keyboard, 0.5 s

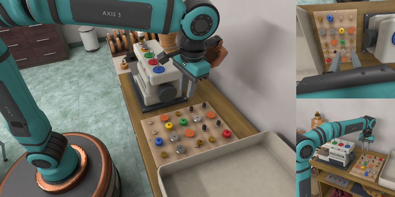R 95 370 435, -4 100 2, -45 -3 89, 29. Camera 530, -5 67 74, 100 8 0

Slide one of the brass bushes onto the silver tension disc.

> d33 f78 s70 q3
